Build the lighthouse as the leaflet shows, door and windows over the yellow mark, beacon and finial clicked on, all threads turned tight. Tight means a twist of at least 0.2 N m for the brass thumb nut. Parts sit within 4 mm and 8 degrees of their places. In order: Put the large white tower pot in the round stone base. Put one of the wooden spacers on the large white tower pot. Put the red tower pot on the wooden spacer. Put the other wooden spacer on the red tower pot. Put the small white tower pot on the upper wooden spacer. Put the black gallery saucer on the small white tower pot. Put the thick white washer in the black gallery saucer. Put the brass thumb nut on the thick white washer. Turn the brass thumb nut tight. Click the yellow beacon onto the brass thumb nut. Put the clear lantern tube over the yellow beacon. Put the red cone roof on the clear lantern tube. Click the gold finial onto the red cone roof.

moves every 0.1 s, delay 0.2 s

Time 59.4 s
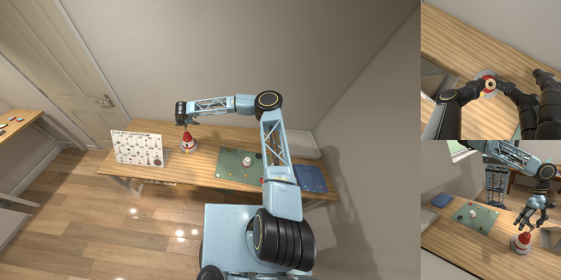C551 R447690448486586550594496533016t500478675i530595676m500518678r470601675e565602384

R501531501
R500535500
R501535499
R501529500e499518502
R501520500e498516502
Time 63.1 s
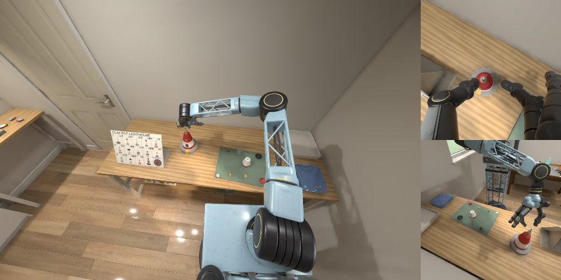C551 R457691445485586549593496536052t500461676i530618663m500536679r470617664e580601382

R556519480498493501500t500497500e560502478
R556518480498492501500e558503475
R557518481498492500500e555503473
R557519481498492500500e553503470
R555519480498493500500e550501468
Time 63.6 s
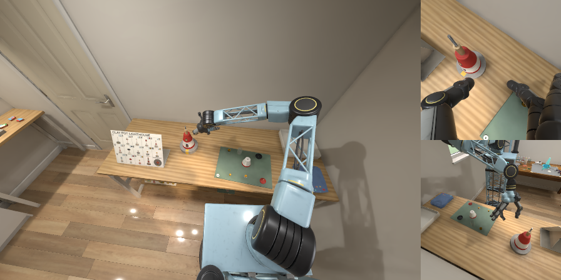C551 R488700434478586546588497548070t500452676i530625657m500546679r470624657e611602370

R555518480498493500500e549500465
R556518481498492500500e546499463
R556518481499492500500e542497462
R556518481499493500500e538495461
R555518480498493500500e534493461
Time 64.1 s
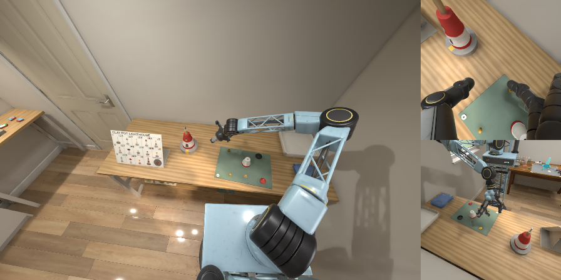C551 R518710424472587540580498560070t500452676i530625657m500546679r470624657e637603351

R555518481498492500500e530491462
R556518481498492500500e526488463
R556518481498493500500e523487464
R555518481499493500500e519488466
R553517482499494500500e517491468
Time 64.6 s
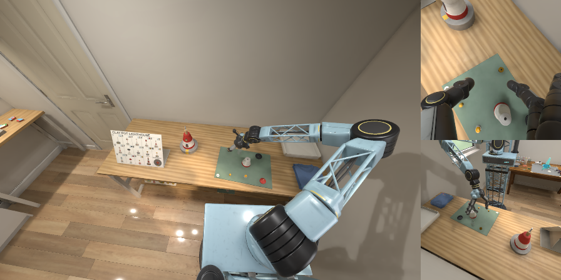C551 R548721414467588534570499571070t500452676i530625657m500546679r470624657e653598330

R549517483499496500500e516498470
R539518487499497500500e514505477
R527519490e511510484
R515518494e506511493
R506514498e502510500
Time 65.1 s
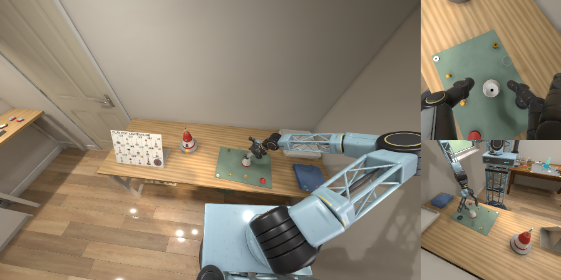C551 R572729406464588530564500577070t500452676i530625657m500546679r470624657e660597318

R502509500
R501505500
hold
hold
R499500500
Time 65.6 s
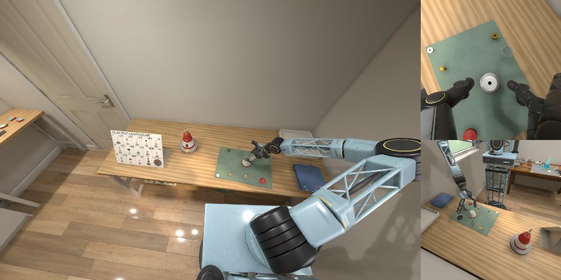C551 R577736405464588530564500577070t500452676i530625657m500546679r470624657e662602316

hold
R500502500
R500510499
R500519499
R500528500e501523506
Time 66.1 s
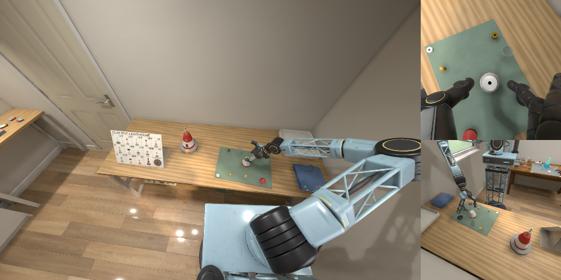C551 R577737405464588530564500577070t500452676i530625657m500546679r470624657e662603317

R501532500e501528506
R500527499e501524504
R500518499
R500510500
R500505500
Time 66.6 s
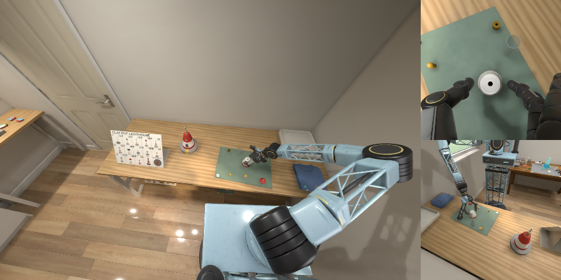C551 R577751404464588530564500577070t500452676i530625657m500546679r470624657e662614319

R500502500
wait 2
Rt500504500m500496500
Rt500505500m500495500
Rt500505500m500495500
Rt500505500m500494500
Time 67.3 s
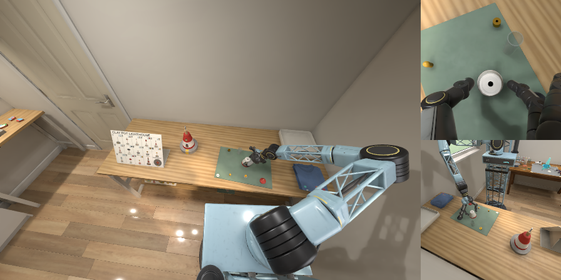C551 R577753404464588530564500577067t500454676i530625657m500544679r470624657e662616320

Rt500505500m500494500
R500500500t500505500m500494500
Rt500505500m500494500
Rt500505500m500494500
Rt500506500m500494500
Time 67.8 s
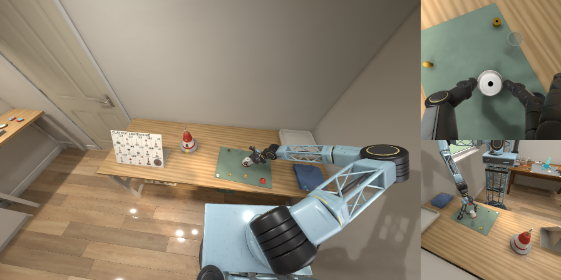C551 R577753404464588530564500577052t500461676i530625657m500536679r470624657e662616320

Rt500504499m500493498
Rt500509497i500496503m500484495r500497503
Rt500515496i500492507m500476492r500493506
Rt500516496i500493506m500476492r500491507
Rt500517496i500492506m500475492r500492506
R500498500i500492506r500492506
R499490500i500492506r500492505
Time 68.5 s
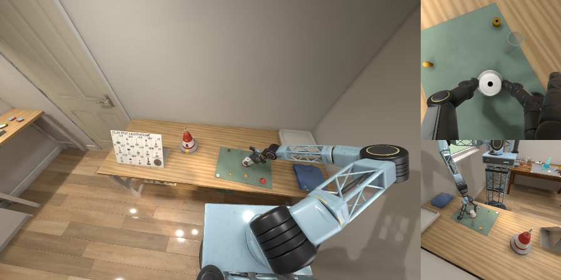C551 R577753404464588530564500577045t500463676i530618663m500532678r470616664e662616320

R496480501i500492505r500492505
R486470505500502500500i500495503r500492505e496482503
R475465509500504500500r500492505e497488503
R468468510499509500500i500496502r500492504e499505503
R466472511499514500500i500495503r500495502e500517504
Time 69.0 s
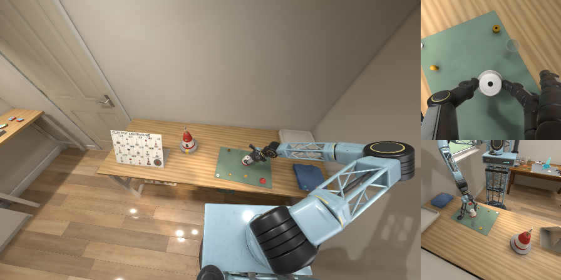C551 R573743406465588531565500576045t500464676i530606671m500532678r470605672e661609320

R465474512500516500500i500495503r500497501e497519510
R463475512501518499500i500496502r500496502e492523517
R461476513501521499500e488524524
R458476514501523500500e481523533
R454474516501525500500i500498501e471518544
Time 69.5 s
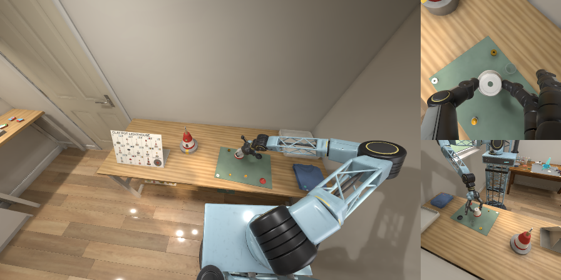C551 R554728412475589539584500554045t500464676i530600674m500532678r470596676e658619328

R451475517500527500500e461515553
R450475516500526499500e453510556
R452475516500525499500e447506555
R453476515500525499500
R454477515500524499500
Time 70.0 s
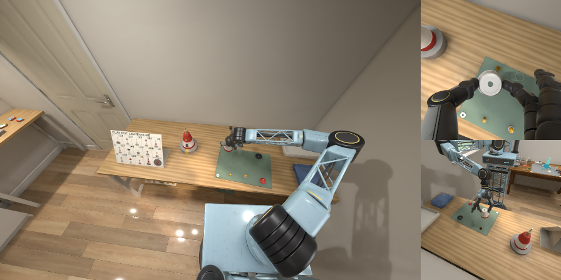C551 R530714420495589546600500510045t500464676i530598675m500532678r470595677e637626354

R455477516501524499500e439497544
R455476516501524499500e436499540
R455476516500524499500e435497536
R454476516500524499500e433494532
R454477516500524499500e431493528
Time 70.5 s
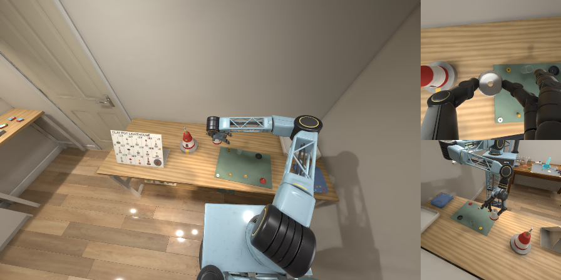C551 R506701428516588544593500464045t500464676i530598675m500532678r470595677e604625376

R453476517500524499500e429494522
R452474518501525499500e428495518
R452474518501525499500e427490512
R453477517501522499500e427473507
R455479516501519499500e432468501
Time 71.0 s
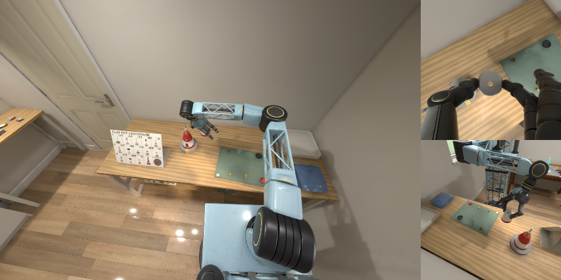C551 R481689437535589531567499426045t500464676i530598675m500532678r470595677e565622386

R461478514501512500500e444466497
R470487511501506501500e458472495
R480494509501502501500e472479495
R487500505e482489497
R494503502e492492498
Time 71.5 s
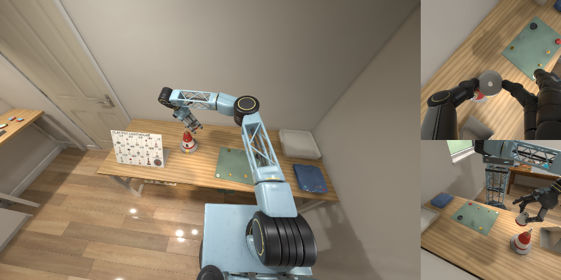C551 R460679444542588521545499411045t500464676i530598675m500532678r470595677e537606385

R499504501e498494499
Re500497500
hold
hold
R490499502
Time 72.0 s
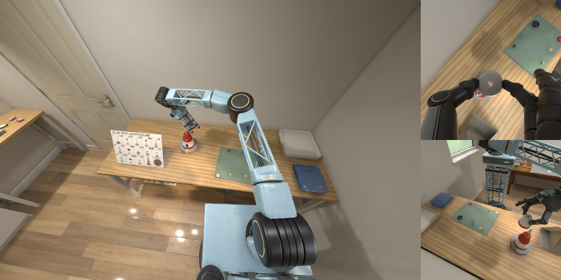C551 R458680445542588521546500411045t500464676i530598675m500532678r470595677e534604384

R479501506
R471510508
R471520508
R482531505
R494536502
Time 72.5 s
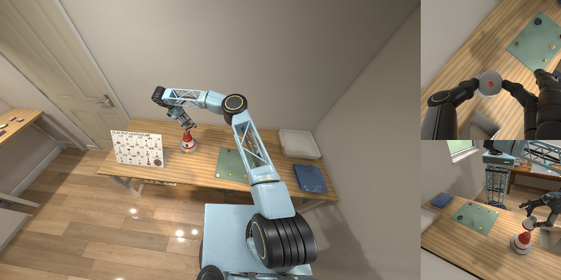C551 R449683448542588521546499411045t500464676i530598675m500532678r470595677e522609382

R501531500
R501520500
R500511499
R500505499
hold
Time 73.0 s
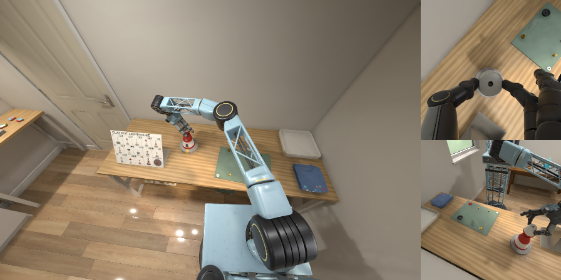C551 R445697449542588521546499411045t500464676i530598675m500532678r470595677e518616382

hold
hold
hold
R500501500500501500500
R499503499
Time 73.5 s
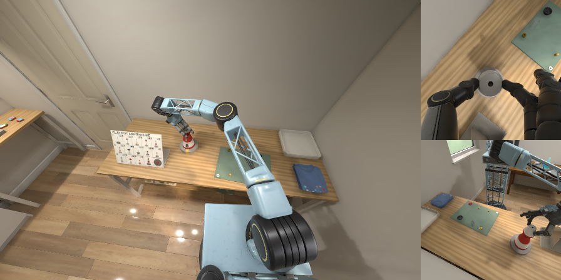C551 R445698448542588521546500411045t500464676i530598675m500532678r470595677e519616383

R499504499
R499504499
R500505499
R500505499
R500504500
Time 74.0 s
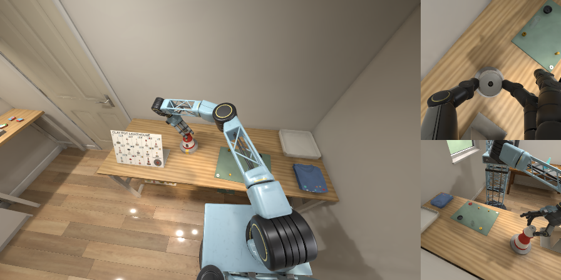C551 R445701448542588521545500411045t500464676i530598675m500532678r470595677e518618382

hold
hold
hold
R500507499
R500515499
R501520500
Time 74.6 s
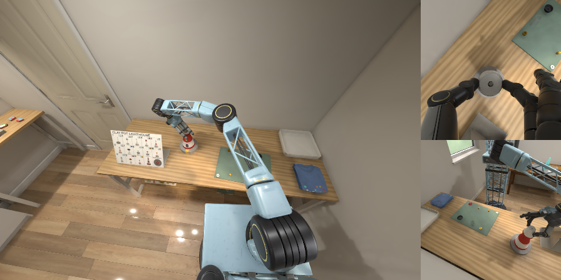C551 R445702448542588521545500411045t500464676i530598675m500532678r470595677e518618382

R501519500
R500514500
R500509500
R500504500
hold
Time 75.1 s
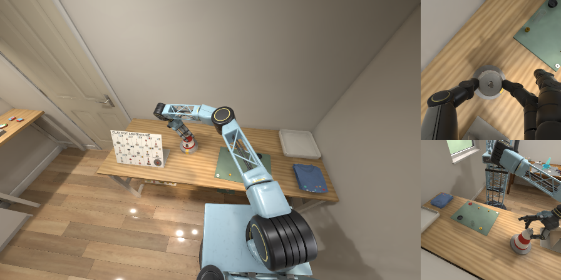C551 R445711448542588521545500411045t500464676i530598675m500532678r470595677e516623382

hold
R500500500
hold
hold
hold
R500500500
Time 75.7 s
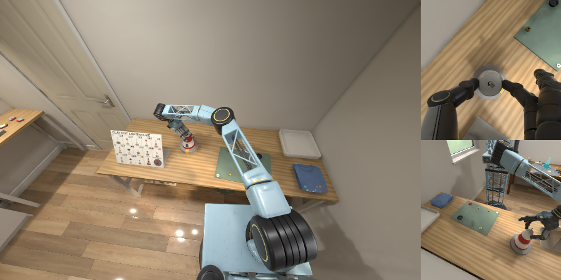C551 R445711448542588521545500411045t500464676i530598675m500532678r470595677e516623382

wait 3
Rt500516496i500499500m500477493
R501501500t500508498m500488497
R501503499500499500500t500499500i500501500m500499500
Ri500501500m500501500
hold
Rt500499500m500501500
R501499500m500501500
R501493500t500495500i500503498m500505500r500504498
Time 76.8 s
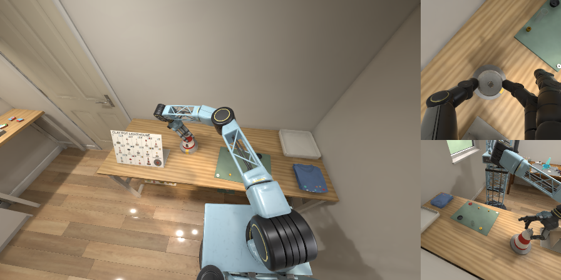C551 R445712448542588522546500411050t500462676i530598675m500535678r470595677e517624382

R501485501t500491500i500514492m500510500r500517491
R502476500t500489500i500520487m500511500r500520488
R507470498t500491500i500519487m500509500r500520487
R524469495500499500500t500495500i500511492r500513490
R542473493500497500500t500498500i500507494r500509492
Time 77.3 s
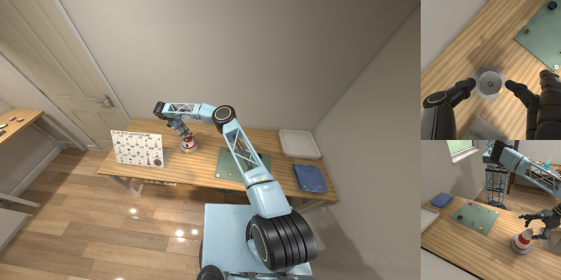C551 R446704448542588522546500411069t500452676i530614666m500545678r470611667e520617383

R556485491499496500500i500504496r500504496e565480507
R561499489499495500500i500504496r500503497e568488505
R562511489499494500500r500503497e569492501
R562514489498493500500e564494498
R561518488498493500500r500503497e564497494
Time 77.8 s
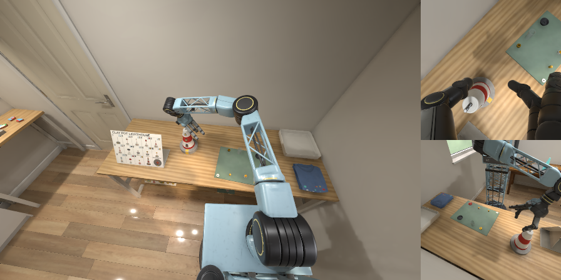C551 R470697444540588526553501415075t500450676i530620661m500548678r470618663e552608386

R560520488499494501500e562498491
R560521488499494500500r500505496e558500489
R560519489499493500500e557500486
R560519489499493500500r500506495e556500483
R560520488499494501500r500505496e555500480
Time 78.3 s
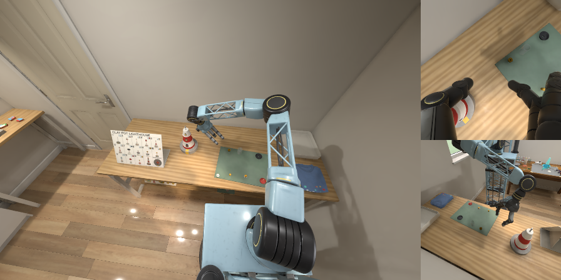C551 R503707438536589530564500423075t500450676i530620661m500548678r470617664e585606381

R560520489499494501500r500505496e552500478
R560519489499493500500e552500475
R559520489499493500500e550501473
R559520489499493501500r500502498e549500470
R559520488499493501500e547501468
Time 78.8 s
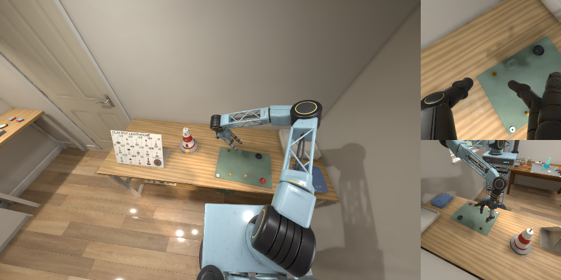C551 R533717433531589533572500431075t500450676i530620661m500548678r470623658e609606372

R560519488500493500500e545500466
R560519489500493500500e543500464
R560520489499493500500e539501464
R559521489499494501500e538501462
R558521489500494501500e535502462
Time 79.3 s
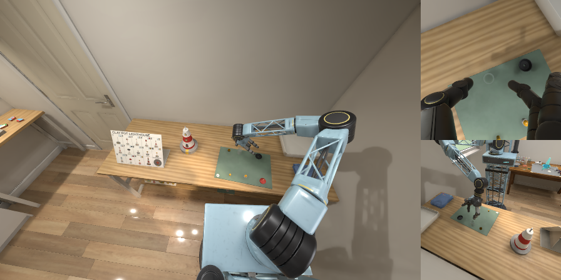C551 R568729428526590536582500443075t500450676i530620661m500548678r470623659e638607350

R556521489500495500500e530503465
R551521490500496500500e524505470
R541520492500497500500e518507476
R531518494
R519515496
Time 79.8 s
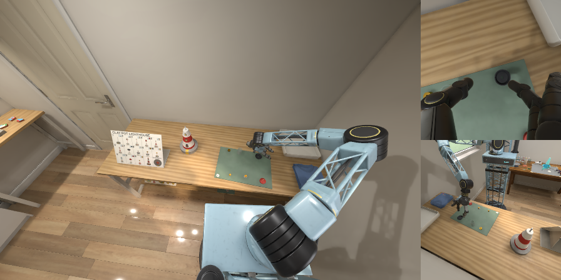C551 R598741422522590538587500451075t500450676i530620661m500548678r470623659e653609333

R510513498500500500500
R504509499
R502505499
hold
hold
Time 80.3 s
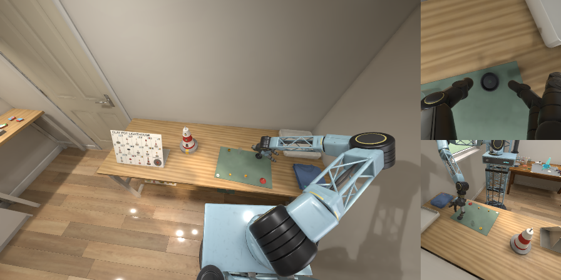C551 R605747421521590538588500452075t500450676i530620661m500548678r470623659e655612331

hold
R500508500
R500516500
R500523500e500521503
R500525499e502524500
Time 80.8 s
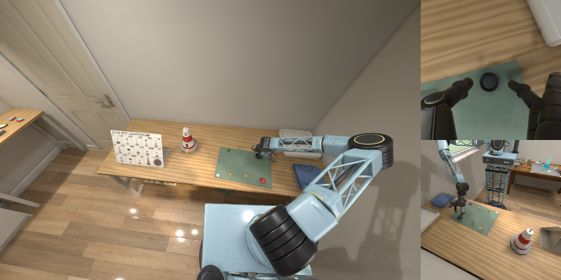C551 R605749421521590538588500452075t500450676i530620661m500548678r470623659e655613331

R500521499
R500515499
R500508500
R500504500
R500501500
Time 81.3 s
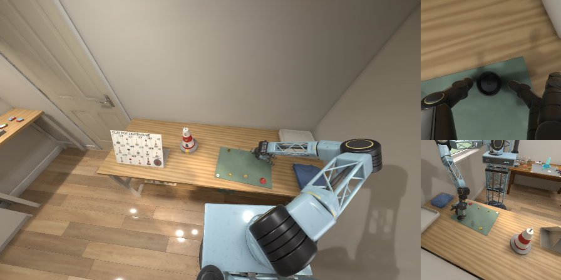C551 R606760421521590538588500452075t500450676i530620661m500548678r470623659e655623333

hold
hold
R500501500
R500503500
R500504500
R500504500
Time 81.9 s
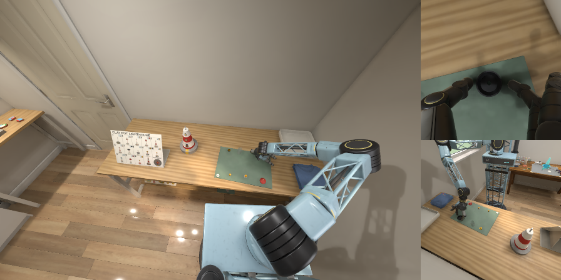C551 R606761421521590538588500452075t500450676i530620661m500548678r470623659e655624333

R500504500
R500504500
R500500500
hold
hold
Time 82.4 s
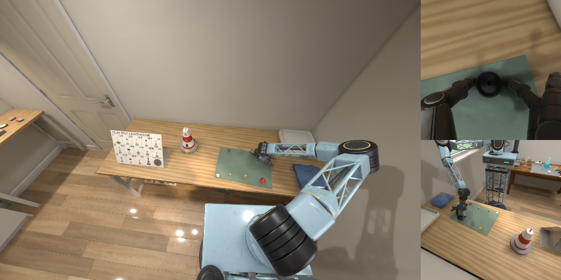C551 R606763421521590538588500452075t500450676i530620661m500548678r470623659e655625333

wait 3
Rt500501500m500499500r500502498
Rt500504500m500496500
Rt500505500m500495500
Rt500505500m500495500
Rt500505500m500495500
Rt500505500m500495500
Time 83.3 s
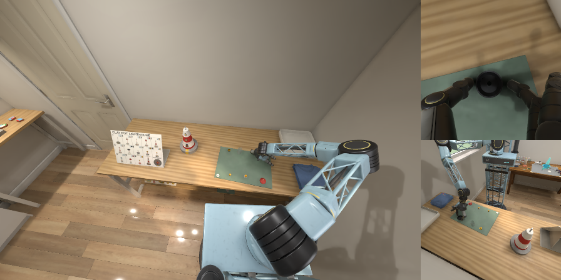C551 R606763421521590538588500452069t500452676i530620661m500544678r470622660e655625333

Rt500505500m500495500
Rt500505500m500495500
Rt500505500m500495500
Rt500501500m500499500
Rt500503499i500504497m500495498r500502498
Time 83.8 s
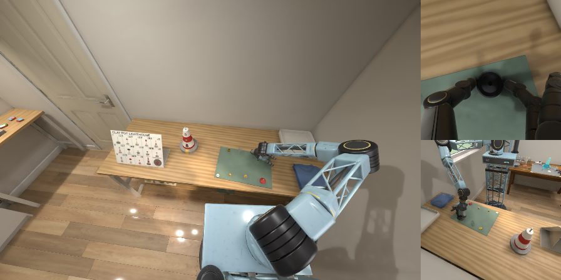C551 R606762421521590538588500452057t500457676i530620661m500538679r470622660e655625333

Rt500507499i500500499m500489498r500499501
R500499500t500510498i500495504m500486497r500494504
R499491500i500492506r500492506
R496481501500499500500t500510498i500492506m500487497r500492506
R486472503i500492506r500492505
R473468504500498500500i500492505r500492505e492478510
